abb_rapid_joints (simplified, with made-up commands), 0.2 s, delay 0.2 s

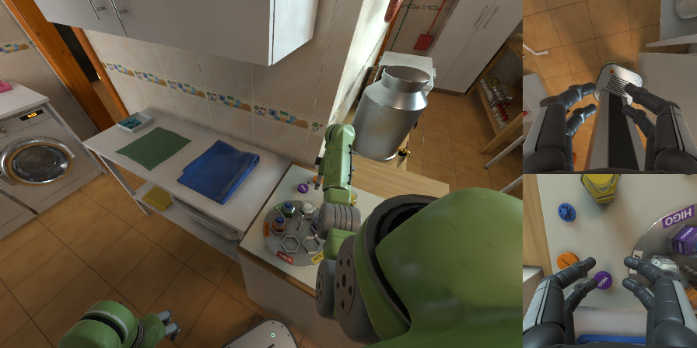R joints 39 12 53 43 127 140 -44, 471 -514 109, 0 1 -100, -66 75 1, 39, tips 18 -27 147, 18 28 146, -18 27 146, -18 -28 146. L joints -3 -65 60 119 118 150 -127, 243 187 99, 0 0 -100, 36 -93 0, 40, tips 18 28 147, 18 -28 146, -18 -28 146, -18 28 147. Torso joints 785. Base. Camera 103 -37 761, 61 -30 -74, -45 -89 0
T_ROB_R: MoveAbsJ [39.2,12.1,53.3,42.8,126.8,139.8,-44.4], v10, fine, tool0;
T_ROB_R: g_MoveTo 39.3;
T_ROB_R: Set_thumb [18.4,-27.3,146.6];
T_ROB_R: Set_index [18.4,28.0,146.2];
T_ROB_R: Set_middle [-18.4,26.8,146.4];
T_ROB_R: Set_ring [-18.4,-27.7,146.4];
T_ROB_L: MoveAbsJ [-3.3,-65.2,59.7,119.2,118.3,149.9,-127.4], v10, fine, tool0;
T_ROB_L: g_MoveTo 40.2;
T_ROB_L: Set_thumb [18.4,28.2,146.9];
T_ROB_L: Set_index [18.4,-28.0,146.5];
T_ROB_L: Set_middle [-18.4,-28.0,146.5];
T_ROB_L: Set_ring [-18.4,27.9,146.6];
Set_torso [785.2];
Set_base [0.0,0.0,0.0];

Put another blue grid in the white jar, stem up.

T_ROB_R: MoveAbsJ [46.6,34.9,29.5,34.6,137.8,122.5,-32.5], v500, fine, tool0;
T_ROB_R: g_MoveTo 39.2;
T_ROB_R: Set_thumb [18.4,-27.4,146.6];
T_ROB_R: Set_index [18.4,27.8,146.2];
T_ROB_R: Set_middle [-18.4,27.3,146.1];
T_ROB_R: Set_ring [-18.4,-27.8,146.4];
T_ROB_L: MoveAbsJ [-3.3,-65.2,59.8,119.2,118.2,149.9,-127.5], v10, fine, tool0;
T_ROB_L: g_MoveTo 39.7;
T_ROB_L: Set_index [18.4,-27.6,146.7];
T_ROB_L: Set_middle [-18.4,-27.6,146.7];
T_ROB_L: Set_ring [-18.4,28.2,146.7];
Set_base [-0.1,0.0,0.0];
